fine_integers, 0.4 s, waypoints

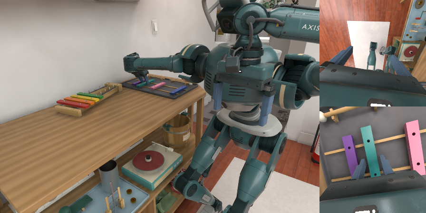R -45 -752 28, -41 -7 -91, -20 98 1, 42. L 364 202 250, 0 0 -100, 0 -100 0, 110. Base. Camera 802 433 476, -58 -71 -41, -76 65 -4
-4540,-75182,2811,2679,-26976,479,4174,36423,20229,24995,31414,8,-3,11000,0,0,0

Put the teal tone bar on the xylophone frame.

-4583,-75186,2821,2559,-26981,456,173,36421,20239,24992,31413,9,-5,11000,12,1,0
